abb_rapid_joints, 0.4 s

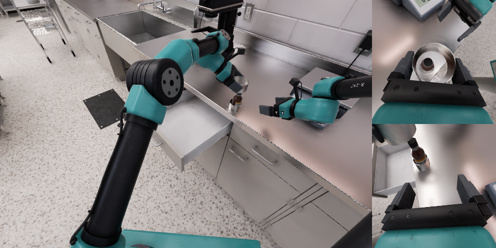R joints 17 22 105 72 31 61, 620 -328 287, 71 50 -50, 57 -82 0, 94. L joints -26 59 51 38 69 93, 703 -188 341, -17 -81 -57, -98 20 0, 80. Camera 49 5 762, 67 5 -74, 7 -100 0
T_ROB_R: MoveAbsJ [16.7,21.9,104.9,72.4,30.8,61.3], vmax, fine, tool0;
T_ROB_R: g_MoveTo 94.0;
T_ROB_L: MoveAbsJ [-26.4,58.8,50.6,38.2,68.7,92.9], vmax, fine, tool0;
T_ROB_L: g_MoveTo 80.3;

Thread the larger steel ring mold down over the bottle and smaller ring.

T_ROB_L: MoveAbsJ [-27.2,60.8,47.9,37.9,67.7,94.9], vmax, fine, tool0;
T_ROB_L: g_MoveTo 70.5;
